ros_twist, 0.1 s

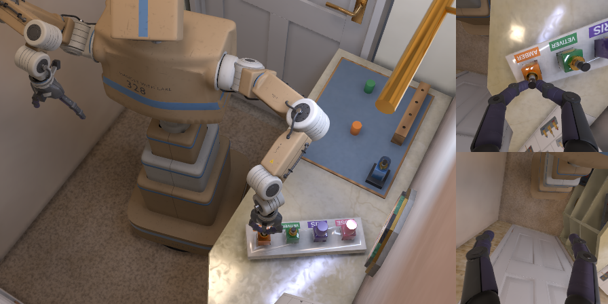R 282 -226 1210, 0 0 -100, 0 100 0, 126, tips 0 -74 146, 0 74 147. L 389 439 962, 1 -1 -100, -5 100 -1, 8, tips 0 13 145, 0 -11 146. Base. Camera 976 529 2571, -45 -15 -88, -28 96 -2

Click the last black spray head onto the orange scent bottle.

right_twist: {linear: {x: -0.002, y: -0.003, z: 0.000}, angular: {x: 0.00, y: 0.00, z: 0.00}}
right_gripper: {position: 0.126}
right_thumb: {thumb_x: 0.000, thumb_y: 0.000, thumb_z: 0.000}
right_index: {index_x: 0.000, index_y: 0.000, index_z: 0.000}
left_twist: {linear: {x: 0.002, y: 0.001, z: -0.018}, angular: {x: 0.00, y: 0.00, z: 0.00}}
left_gripper: {position: 0.000}
left_thumb: {thumb_x: 0.000, thumb_y: 0.000, thumb_z: 0.000}
left_index: {index_x: 0.000, index_y: 0.000, index_z: 0.000}
cmd_vel: {linear: {x: 0.000, y: 0.000}, angular: {z: 0.00}}
